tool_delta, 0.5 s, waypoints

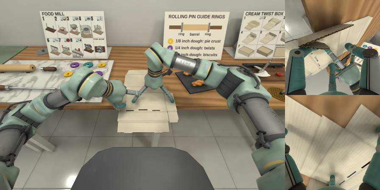R 53 462 439, 0 99 11, 0 11 -99, 142, tips 0 -109 127, 95 55 129, -96 55 128. L -66 408 379, 39 77 51, -46 -32 83, 74, tips 0 45 146, 39 -22 146, -39 -23 147. Base. Head 0 46. Camera 464, 0 73 68, 100 0 0

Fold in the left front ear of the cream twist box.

R500502508503500500500t500500500i495500503m504500502 L481499440508507505499t500500500i500501500m500500500 B500500500 E500500
